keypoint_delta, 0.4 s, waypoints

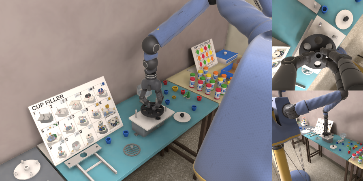R 78 787 1140, 5 100 0, 95 -4 -31, 12, tips 0 -19 175, 15 16 178, -15 16 177. Base. Camera 961, -1 52 86, 100 1 0

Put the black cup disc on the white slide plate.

R500510500511500496488501504t500520491i500483493m500484493 B500500500
